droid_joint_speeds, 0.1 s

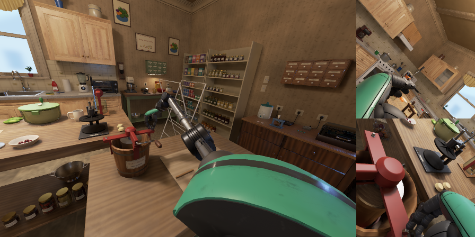R joints 70 55 -17 42 65 -83 -44, 551 -602 1061, 1 -1 -100, 97 25 1, 10, tips 15 31 125, 23 57 125, 6 56 125, -10 43 56, -22 42 51. L joints 18 -4 13 134 13 -45 67, 529 256 1245, 83 -54 9, -51 -82 -25, 96, tips 15 12 123, 21 -106 124, 4 -106 125, -13 -107 122, -28 -104 102. Torso joints 282. Base. Head -60 18. Camera 75 -80 1386, 45 -82 -35, -86 -50 7

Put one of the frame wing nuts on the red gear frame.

[-0.08, 0.03, 0.01, 0.14, -0.09, 0.06, 0.49, 1.00, 0.000, 0.000, 0.000, 0.000, 0.000, 0.000, 0.000, 0.000, 0.000, 0.000, 0.000, 0.000, 0.000, 0.000, 0.000, 0.00, 0.00, 0.00, 0.00, 0.00, 0.00, 0.00, 0.00, 0.000, 0.000, 0.000, 0.000, 0.000, 0.000, 0.000, 0.000, 0.000, 0.000, 0.000, 0.000, 0.000, 0.000, 0.000, 0.000, 0.000, 0.000, 0.00, 0.00, 0.00]
